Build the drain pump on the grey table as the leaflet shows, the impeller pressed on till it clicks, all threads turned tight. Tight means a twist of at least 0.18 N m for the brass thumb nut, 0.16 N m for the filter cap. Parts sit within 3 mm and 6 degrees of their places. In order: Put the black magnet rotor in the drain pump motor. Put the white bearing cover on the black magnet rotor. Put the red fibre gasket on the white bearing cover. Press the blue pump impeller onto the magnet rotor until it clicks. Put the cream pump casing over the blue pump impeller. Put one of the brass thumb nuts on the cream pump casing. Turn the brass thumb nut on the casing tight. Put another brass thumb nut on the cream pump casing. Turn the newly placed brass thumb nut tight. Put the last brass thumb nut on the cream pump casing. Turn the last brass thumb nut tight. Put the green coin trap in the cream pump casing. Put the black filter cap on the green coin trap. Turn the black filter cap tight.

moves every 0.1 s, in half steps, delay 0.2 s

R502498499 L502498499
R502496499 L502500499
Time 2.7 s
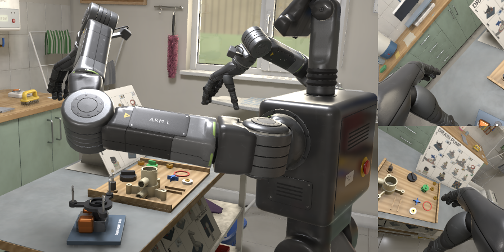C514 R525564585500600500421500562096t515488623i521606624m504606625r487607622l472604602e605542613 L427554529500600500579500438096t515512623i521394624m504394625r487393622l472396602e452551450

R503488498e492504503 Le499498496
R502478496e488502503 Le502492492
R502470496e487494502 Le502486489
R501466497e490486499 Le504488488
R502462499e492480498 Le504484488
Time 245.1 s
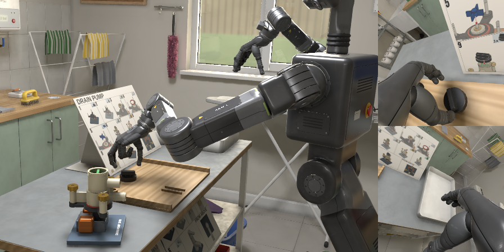C514 R558546670500600500421500562096t515488623i521606624m504606625r487607622l472604602e633533698 L450622602500600500596500527066t515494625i524413626m506413625r490460566l478460559e496580532

L504534501
L502532500
L500526498
L500520498
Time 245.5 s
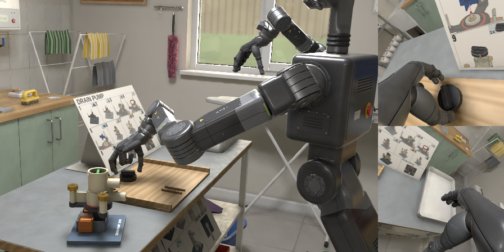C514 R558546670500600500421500562096t515488623i521606624m504606625r487607622l472604602e633533698 L451629602500600500596500527066t515494625i524413626m506413625r490460566l478460559e498583532

L502514500
L502508500
hold
hold
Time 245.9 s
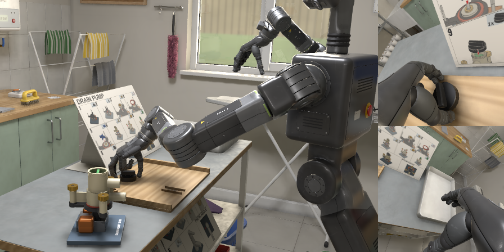C514 R558546670500600500421500562096t515488623i521606624m504606625r487607622l472604602e633533698 L451632602500600500596500527066t515494625i524413626m506413625r490460566l478460559e499584533

Lt500497500m500503500
Lt500495500i500502500m500505500
Lt500495500m500505500
Lt500496500m500505500
Lt500496500i500502500m500505500
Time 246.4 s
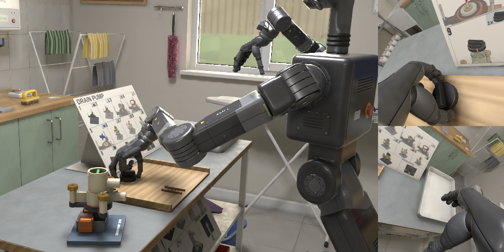C514 R558546670500600500421500562096t515488623i521606624m504606625r487607622l472604602e633533698 L451632602500600500596500527058t515489625i524414626m506418626r490460566l478460559e499584533

Lt500496500i500503500m500505500
Lt500501500m500500499
Li500503500
Li500503500
Li500504500
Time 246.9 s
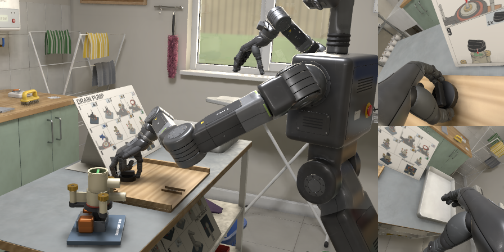C514 R558546670500600500421500562096t515488623i521606624m504606625r487607622l472604602e633533698 L451632602500600500596500527056t515489625i524418626m506419625r490460566l478460559e499584533

Li500505500
Li500506500m500500501
Lt500496499i500501499m500501500
Lt501490499i500502499m500503500r500500498l501500499
Lt501484499i499505499m500506499r500500497l501500497
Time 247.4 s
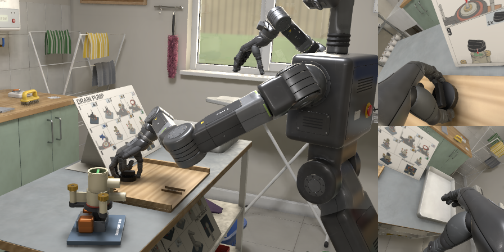C514 R558546670500600500421500562096t515488623i521606624m504606625r487607622l472604602e633533698 L451632602500600500596500527055t515491625i524422626m506419625r490460566l478460559e499584533

Li499508499m500506499
Lt501485499i499510499m500508499r500500497l500500497
Lr500500497
Ll500500498
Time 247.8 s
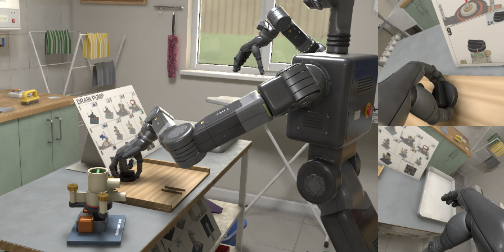C514 R558546670500600500421500562096t515488623i521606624m504606625r487607622l472604602e633533698 L451632602500600500596500527051t515487624i524421625m506420625r490460563l479460557e499584533

Lr500500497l501499498
hold
Lr500499497l500499498
hold
hold
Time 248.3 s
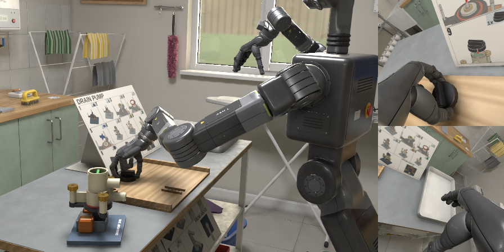C514 R558546670500600500421500562096t515488623i521606624m504606625r487607622l472604602e633533698 L451632602500600500596500527051t515487625i524422625m506421625r490460558l479459553e499584533

L502484498r499499499l500499498
L501468494
L499454480500498500500
L498450457r500499499e488478462
L496448433e487474435
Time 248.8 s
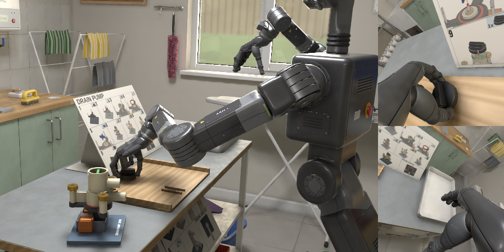C514 R558546670500600500421500562096t515488623i521606624m504606625r487607622l472604602e633533698 L451629602500600500596500527051t515487625i524422625m506421625r490459557l478458551e498583531

L493450412500498500500e492472418
L493452400
L491448398500496498500
L493448396500496498500
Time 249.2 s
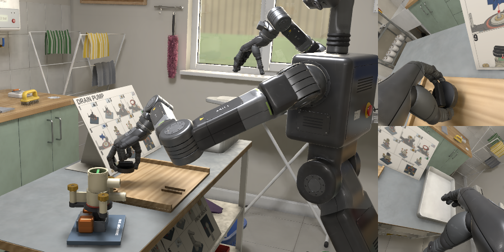C514 R558546669500600500421500562096t515488623i521606624m504606625r487607622l472604602e633533698 L450619587499600500596501528051t515487625i524422625m506421625r490458556l478458551e496577516

L493446398
L493446398500496500500
L493446398
L493448398500496500500
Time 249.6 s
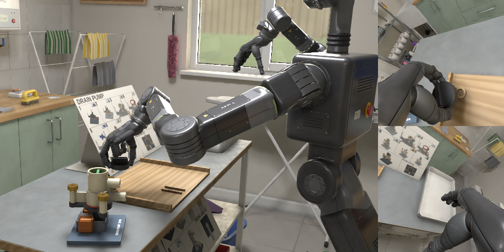C514 R558546669500600500421500562096t515488623i521606624m504606625r487607622l472604602e633533698 L448609567500600500595500530051t515487625i524422625m506421625r490458556l478458551e499570497

L493446396498496500500
L493446396498496500500
L495446400500496498500
L495446400500496500500
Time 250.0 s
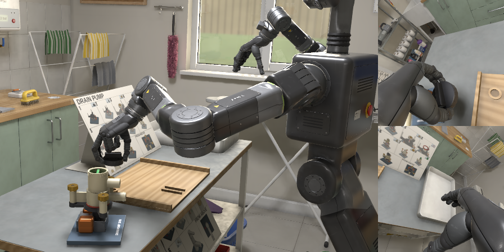C514 R558546669500600500421500562096t515488623i521606624m504606625r487607622l472604602e633533698 L446598545500600500594500533051t515487625i524422625m506421625r490458556l478458551e505557480

L494448402500496500500
L494452408
L494456416500498500500e549428459
L495468424e545442468
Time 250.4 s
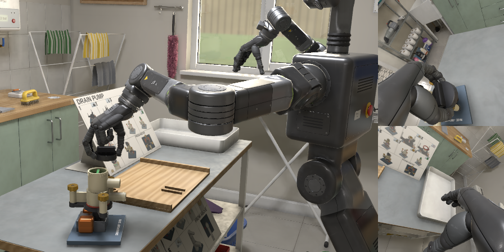C514 R558546669500600500421500562096t515488623i521606624m504606625r487607622l472604602e633533698 L445588525500600500594500535051t515487625i524422625m506421625r490458556l478458551e515540467

L495484437500498500500e538454477
L498510459
L501530482500498500500
L501534496
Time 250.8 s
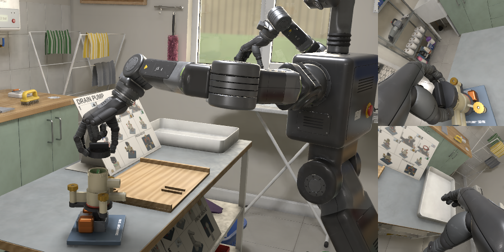C514 R558546669500600500421500562096t515488623i521606624m504606625r487607622l472604602e633533698 L443583510500600500593500536051t515487625i524422625m506421625r490458556l478458551e522530462

L500526502
L501514504
hold
hold
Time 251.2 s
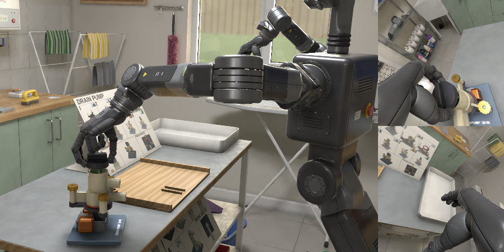C514 R558546669500600500421500562096t515488623i521606624m504606625r487607622l472604602e633533698 L443590509500600500593500537051t515487625i524422625m506421625r490458556l478458551e522530462

hold
hold
hold
L501498504
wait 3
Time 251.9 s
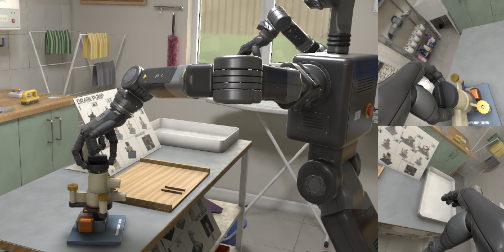C514 R558546669500600500421500562096t515488623i521606624m504606625r487607622l472604602e633533698 L443590509500600500593500537051t515487625i524422625m506421625r490458556l478458551e522530463

hold
L502498502
L502502500
L504504501
L504506501
L502506502
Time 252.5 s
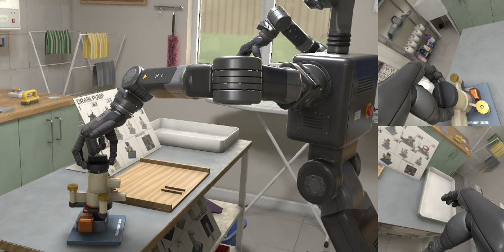C514 R558546669500600500421500562096t515488623i521606624m504606625r487607622l472604602e633533698 L444591509500600500593500537051t515487625i524422625m506421625r490458556l478458551e522530462

L502508502
L502508502
L502506502
L502506502
